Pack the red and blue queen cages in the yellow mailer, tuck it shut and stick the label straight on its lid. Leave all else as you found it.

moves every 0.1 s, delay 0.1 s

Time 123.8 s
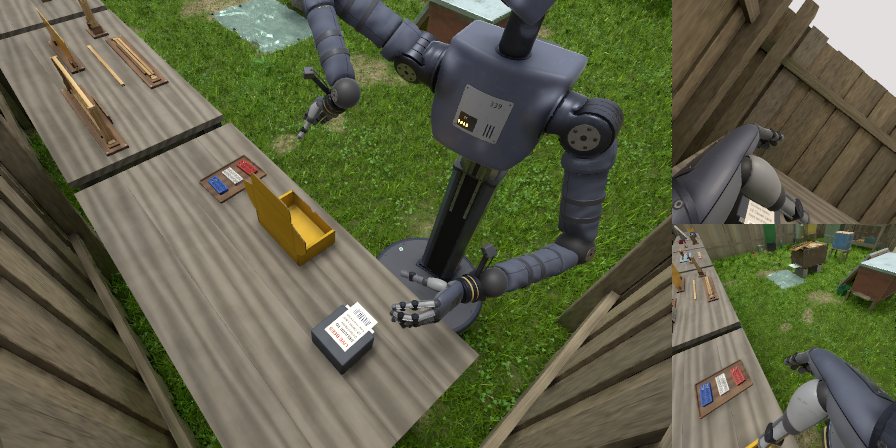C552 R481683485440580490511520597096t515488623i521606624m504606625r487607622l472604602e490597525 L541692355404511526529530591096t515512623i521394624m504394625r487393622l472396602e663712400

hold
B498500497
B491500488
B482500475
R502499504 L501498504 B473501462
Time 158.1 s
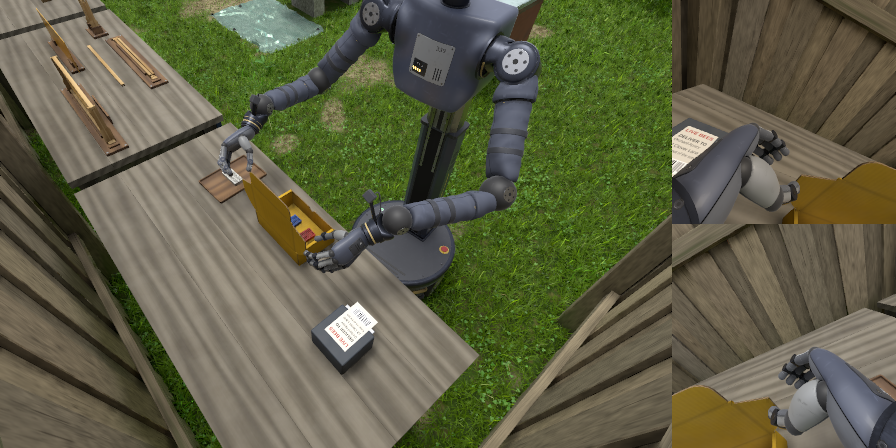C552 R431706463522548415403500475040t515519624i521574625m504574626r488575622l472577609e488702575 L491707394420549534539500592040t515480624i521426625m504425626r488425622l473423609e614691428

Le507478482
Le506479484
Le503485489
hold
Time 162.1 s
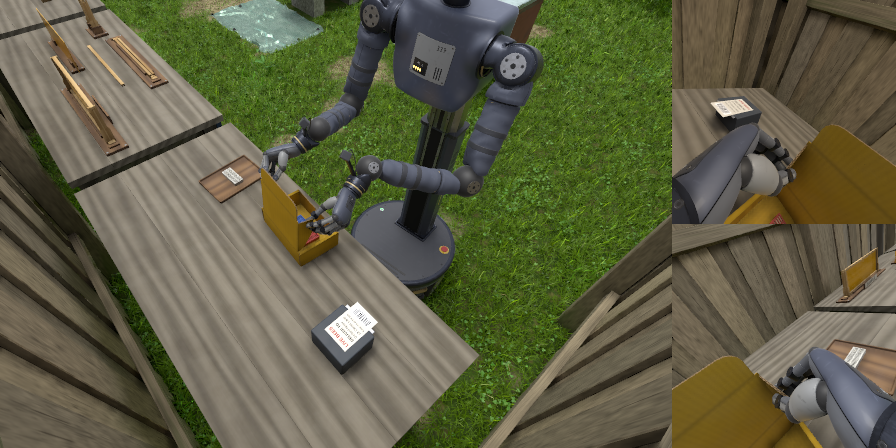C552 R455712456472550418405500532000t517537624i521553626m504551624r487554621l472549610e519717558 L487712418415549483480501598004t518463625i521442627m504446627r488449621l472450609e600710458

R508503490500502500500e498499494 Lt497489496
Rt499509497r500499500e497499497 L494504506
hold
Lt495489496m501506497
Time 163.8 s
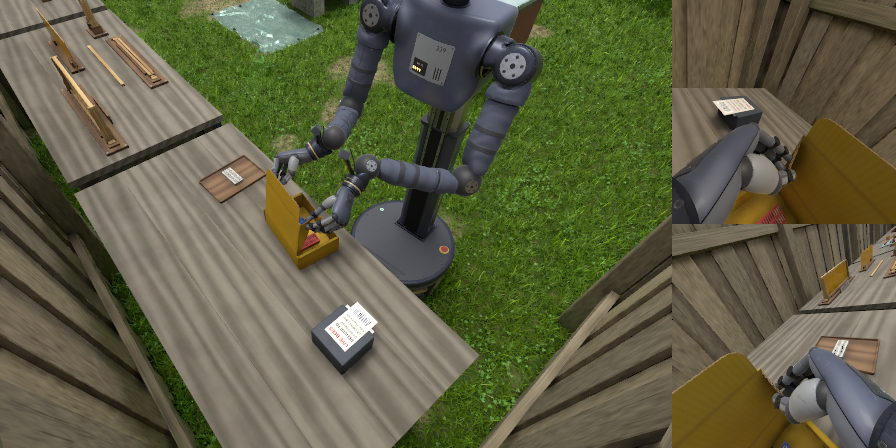C552 R460712454463549421409500542002t516536624i521555627m504552625r487552621l472549610e518716555 L487712418414549485483500599007t517463625i521437628m504445627r488449621l472450609e601710457

R509504496501499500500e495499501 L500504503501505499500
R515507497501501499500e492498502 L504507502501506499500
R519512499501501499500e493498504 L509511502501507499500
R521515502502501499500e494499507 L512514503501507498500
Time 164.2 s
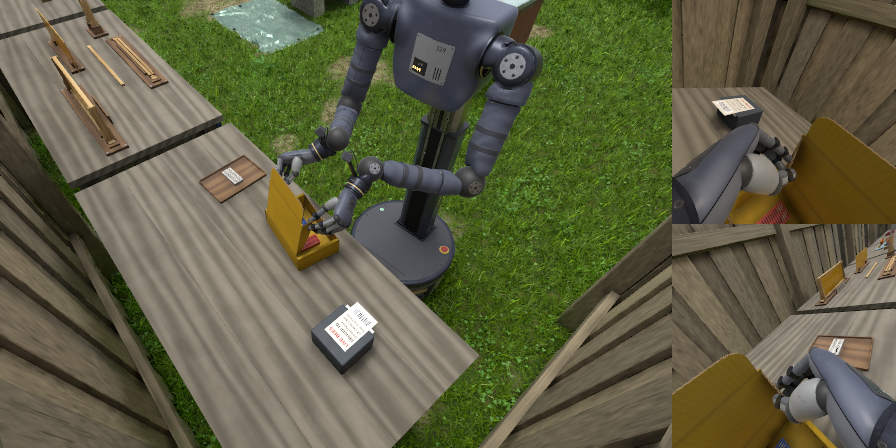C552 R464714455461550423411500545002t515536624i522555627m504552625r487551621l472549610e515716556 L490714418414550489487500599006t517462625i521437628m504446627r488449621l472450609e606710456

R519518505502500498500e493499509 L512516505501506498500
R514519506502499498500e496500511 L510516506
R510520507502499498500 L509517506500502498500m500503498
R507519507502499498500 L509516504500501498500
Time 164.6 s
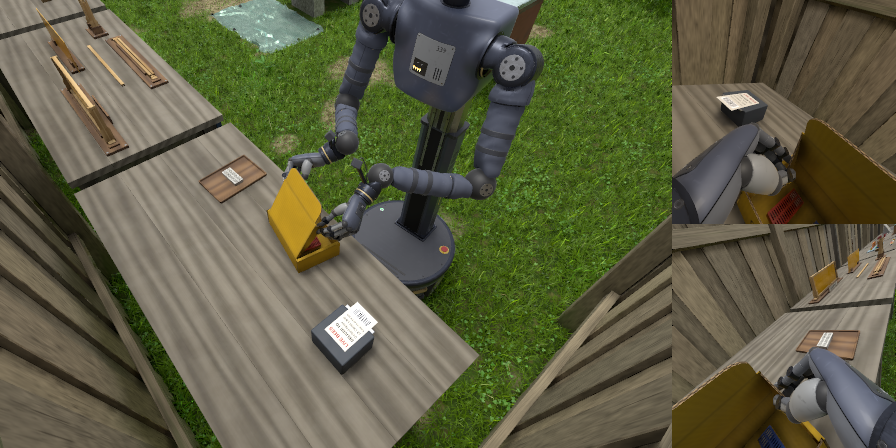C552 R470720458460552424411500547002t515535624i521553626m504551624r487551621l472549610e514716560 L496721419415553492491500600003t516462625i521439627m504449625r488449621l472450609e613711456

R505518507503499498500 L508515502
R503516507 L506513501501501499500
R501511505t499512496i499493497r500499500 L502509501
R500507503 L500504501500501499500
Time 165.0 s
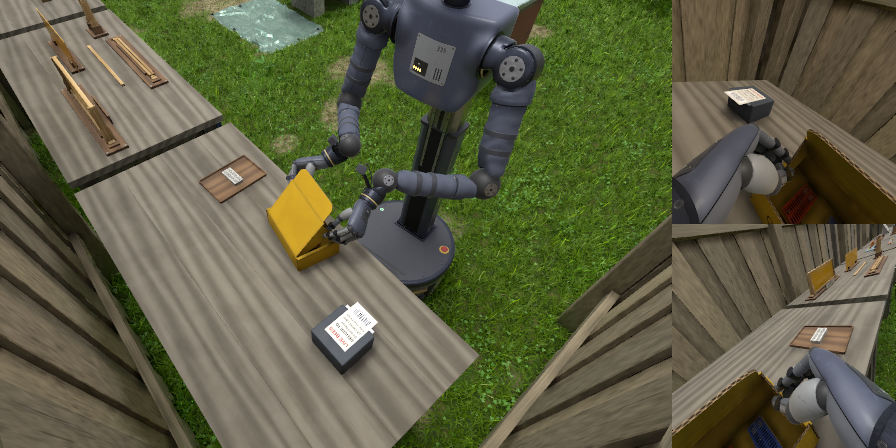C552 R471725461461554425412500547003t515533625i521551626m504551624r487551621l472549610e516716563 L499726419416554493491500600000t515460624i521442627m504451624r488449621l472450609e616712457

R500505501 L499502501t502490496i500509496m500502499
hold
hold
hold
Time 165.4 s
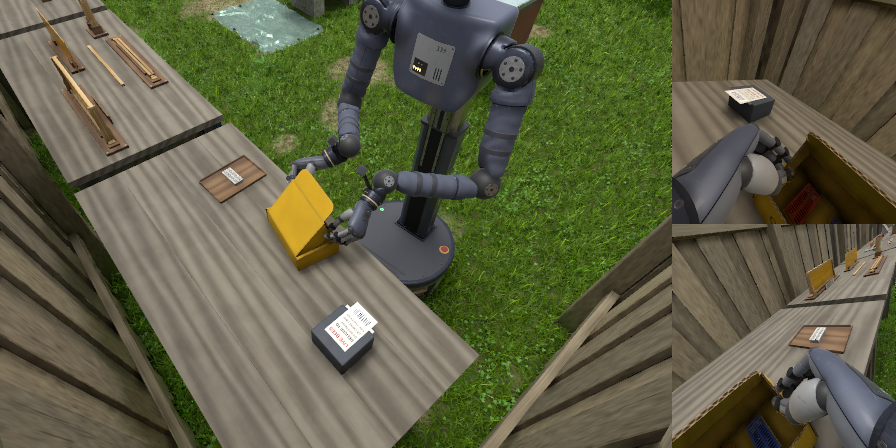C552 R471726461461554425412500547003t515533625i521551626m504551624r487550621l472549610e516716563 L500726419416554493491500600000t516459623i522441626m504452624r488449621l473451609e617712457

Rt499510498i500497499r500499500 L498500501
Rt500503499i500499500
Rt500499500i500501500m500501500r500501500l500501500 Lt503491497
Rt500498500i500502501m500503500r500503500l500503500
Rt499497500i500504501m500504500r500505500l500504500
Rt499496499i500505500m500505500r500505500l500505500
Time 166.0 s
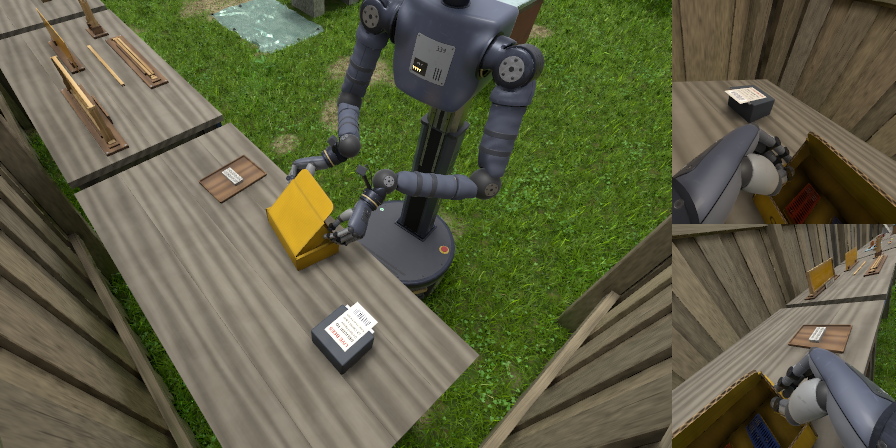C552 R471726461461554425411500546007t516530625i521552626m504553624r487551621l472551610e516717564 L499727419416554493491500600000t517459623i522441626m504452624r488449621l472451609e616712457

Rt499489499i500518499m500514501r500517500l500520500
Rt500492500i500521498m500514501r500515500l500517500
Rt500497500i500520497r500512500
Rt500502500i500505499l501505499
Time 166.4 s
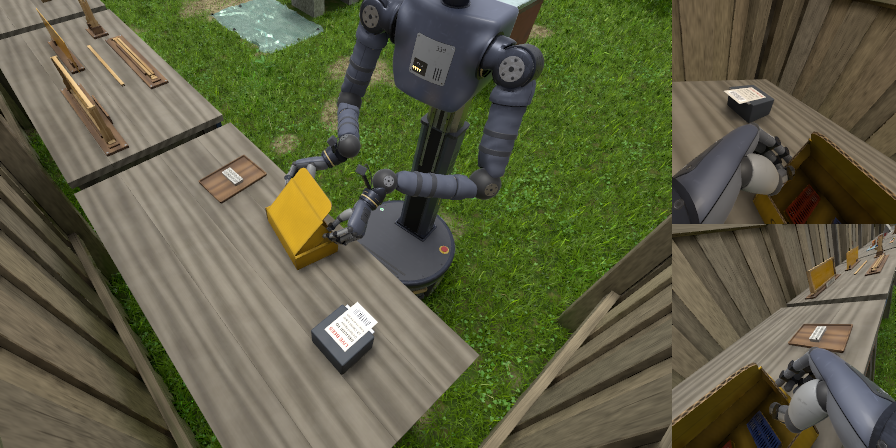C552 R471727461462554425411500546032t515522624i521570625m504567625r487567621l472569610e516716564 L499726420416554493492500600000t517458623i522442626m504452624r488449621l472451609e616712457

R501500501i500497500
R507499506
R512497513
R510494524501497498500e497498527
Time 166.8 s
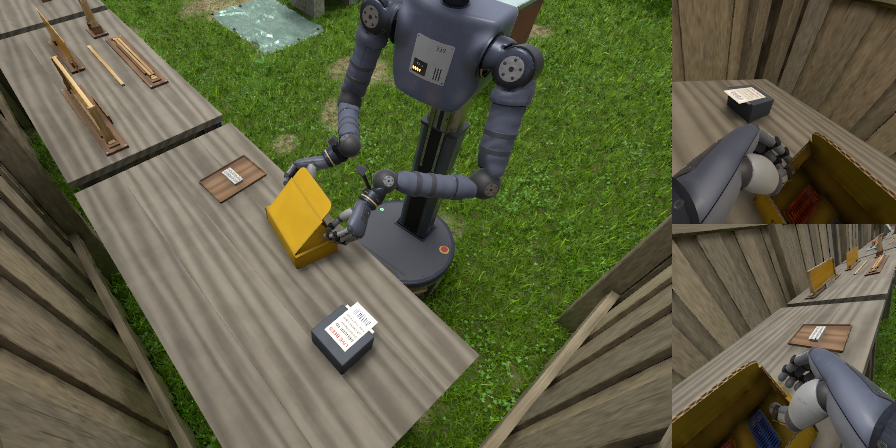C552 R473726463462554425411500546030t515524624i521570625m504569625r487570621l473572609e518717567 L499726420416554493492500600000t517458623i522442626m504452624r488449621l472451609e616712457

R502491531502492494500
R486486526502485489500
R472483514503480486500
R467482496504476484500e452476512
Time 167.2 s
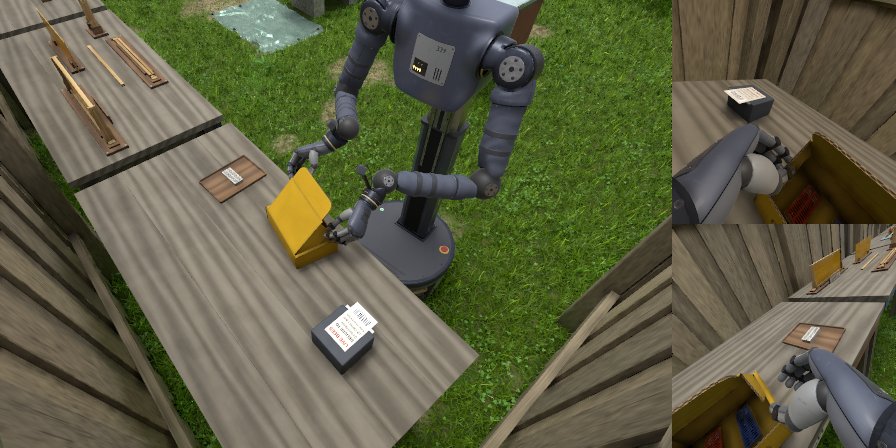C552 R472722474481560422405510531030t515524624i521570625m504569625r487570621l473572609e505711582 L499726420416554493492500600000t518458623i522442626m504452624r488449621l472451609e616712457

R468483482505474482500e459481491
R470484473505474482500e464484475
R474487463504473482500e460480461
R479492454504473481500e461476449
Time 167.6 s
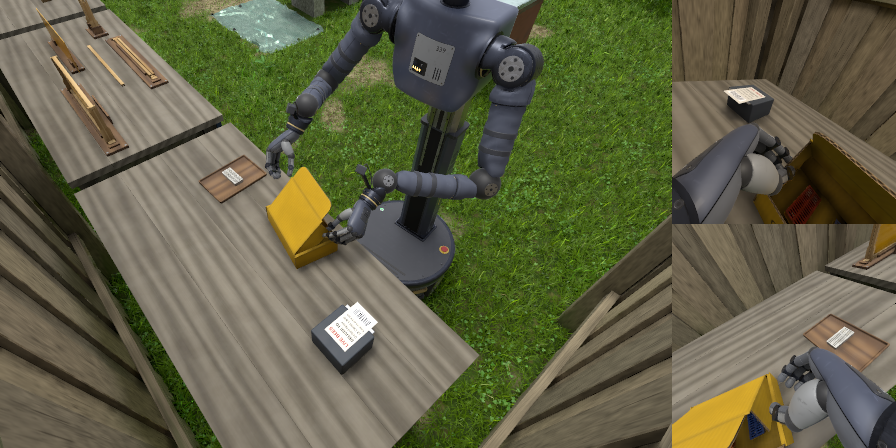C552 R460715466526565428406533496030t515524624i521570625m504569625r487570621l473572609e488702573 L499726420416554493492500600000t518458623i522442626m504452624r488449621l472451609e616712457

R488500447504477483500
R497507442504481486500
R505512443503483489500
R507512449503486491500
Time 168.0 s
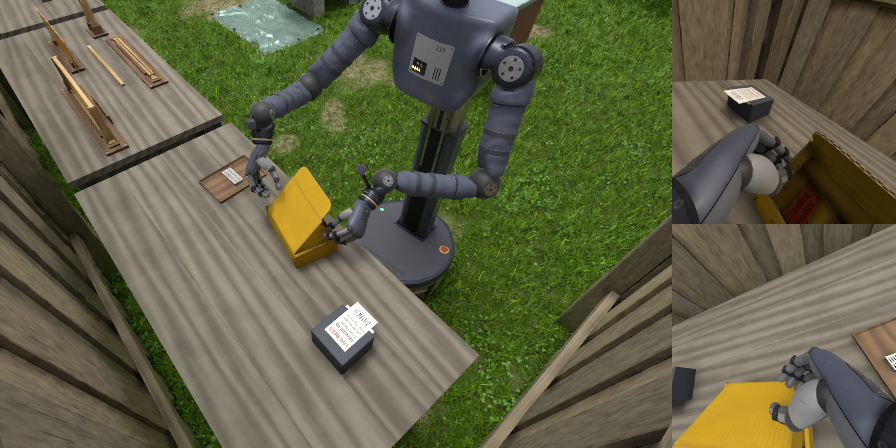C552 R456715443562557446423555468030t515524624i521570625m504569625r487570621l473572609e480693545 L499726420416554493492500600000t518458623i522442626m504452623r488449621l472451609e616712457

R506510463502491494500
R505506478502495496500
R503504491
hold
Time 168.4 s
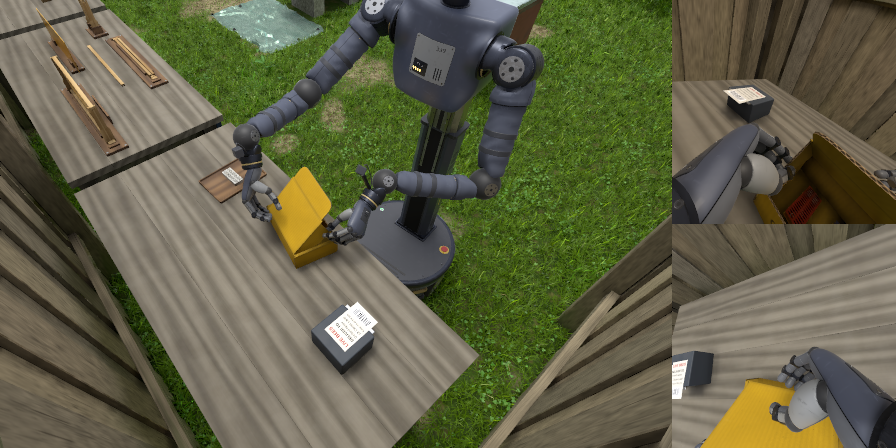C552 R459718430573552457433562461030t515524624i521570625m504569625r487570621l473572609e480687531 L499726420416554493492500600000t518458623i522442626m504452623r488449621l472451609e616712457

R501501500500500500500
hold
hold
R501506501501501499500t500495500i500505500m500506500r500506500l500506500
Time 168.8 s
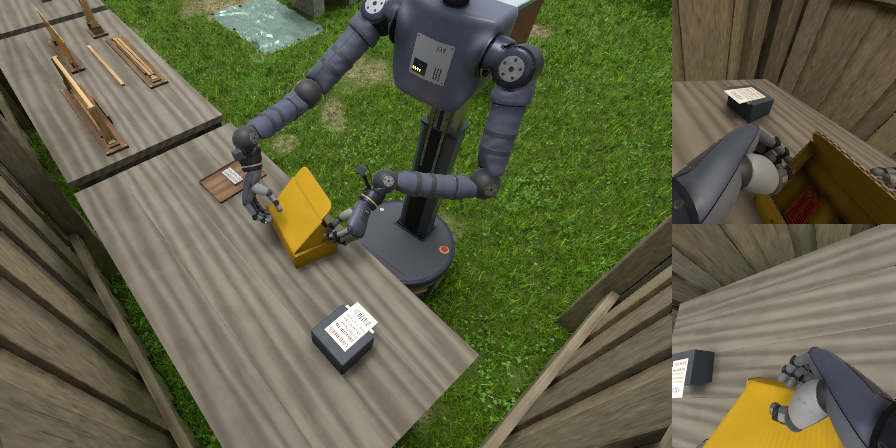C552 R459718430574552457433562461030t515524624i521570625m504569625r487570621l473572609e480687531 L499726420416554493492500600000t518458623i522442626m504452623r488449621l472451609e616712457

R501513502502501497500t500488500i500512500m500513500r500513500l500512500
R502519503503502495500r500511500
R503521503503502495500
R505520503502502497500l500502500
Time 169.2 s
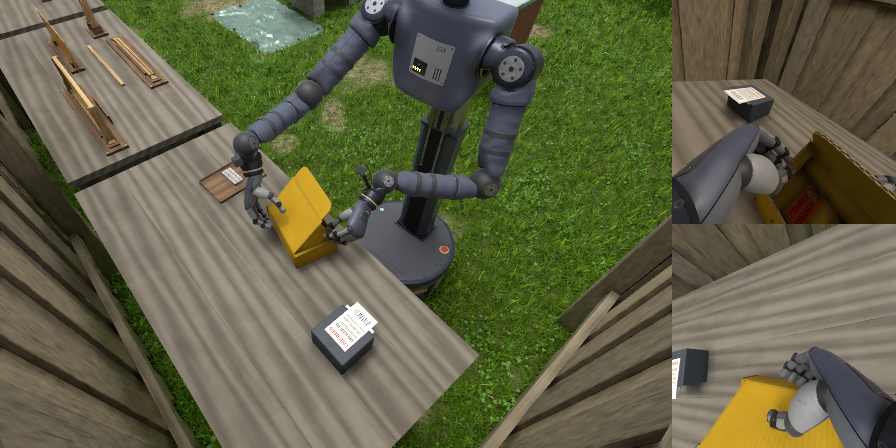C552 R460725431576549457436568465053t515513624i521581625m504581625r487582621l473584609e482688530 L499726420416554493492500600000t518458623i522442626m504452623r488449621l472451609e616712457

R505516502
R504510501
R502505500
R501503500
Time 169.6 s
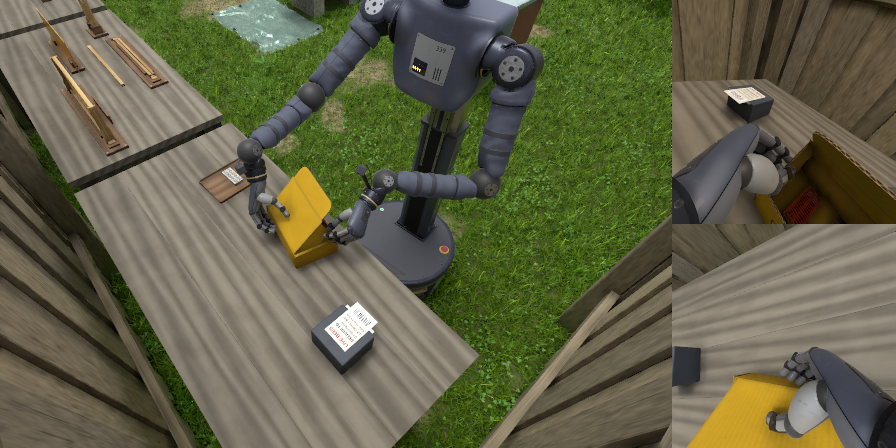C552 R462730431576549456436569466055t515512624i521582625m504582625r487582621l473584609e483690531 L499726420416554493492500600000t518458623i522442626m504452623r488449621l472451609e616712457

hold
Lt499491497i499508498
hold
Lt500494498i499506498
Rt498501500 Lt500498499i500502499
Lt501501500i500499500m500499500r500499500l500499500
R501500500 Lt500502500i500498500m500497500r500497500l500497500
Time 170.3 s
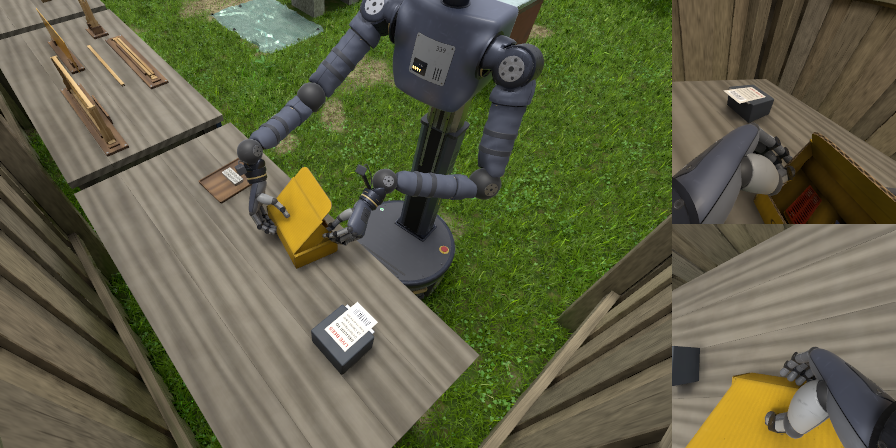C552 R462730432576549456436569466055t516511624i521582625m504582625r487582621l473584609e483690531 L499727420416554493492500600000t518459624i522441626m504452623r488448621l472450609e616712457

Rt497501500 Lt500503500i500497500m500496500r500496500l500496500
Lt500504500i500496499m500495500r500495500l500495500
Lt499507500i500494499m500489501r500491501l500486500
Lt498507501i499498500m500489502l500488500
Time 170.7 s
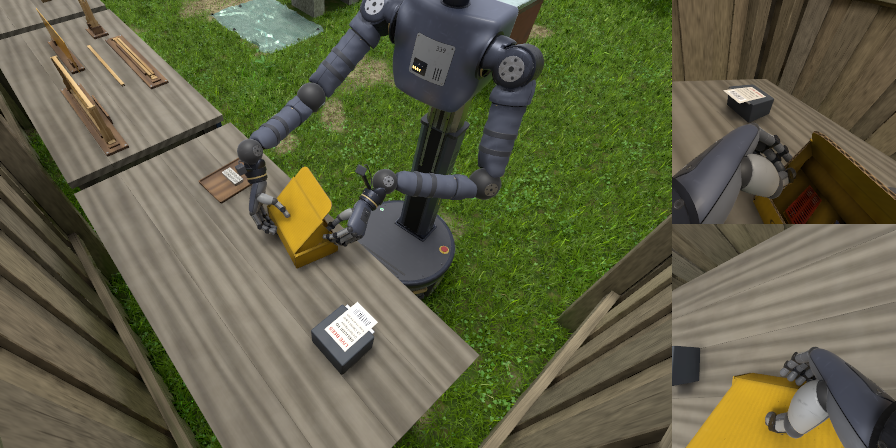C552 R462730432576549456436569466055t516511624i521582625m504582625r487582621l473584609e483690531 L499727420416554493492500600008t517464624i522437625m504445624r488442621l472443609e616712457

Li499500500
Lm500496501r500498500l500497500
L502500500t499502500
Rt497502500 L509499503r500499500
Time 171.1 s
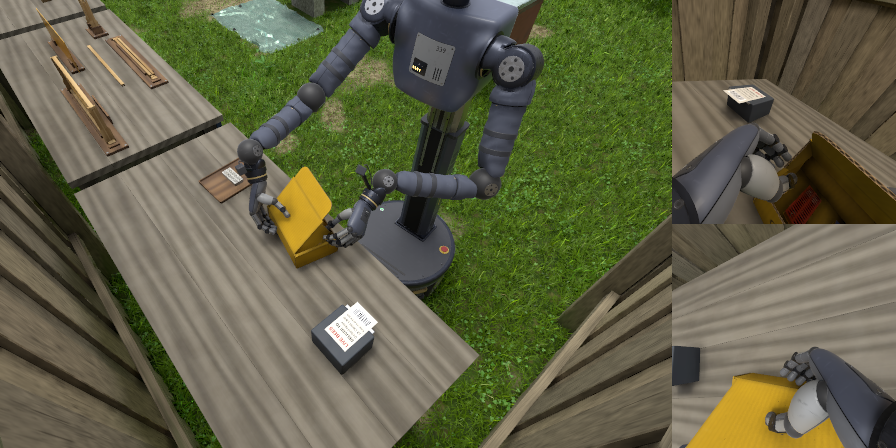C552 R462730432576549456436569466055t516511624i521582625m504582625r487582621l473584609e483690531 L499727420416554493492500600017t516469625i521437625m504437625r488437621l473434609e617712457

L518497506499501499500
L524492509494504496500e526497492
L526486511488509493500
L522478514479516487500
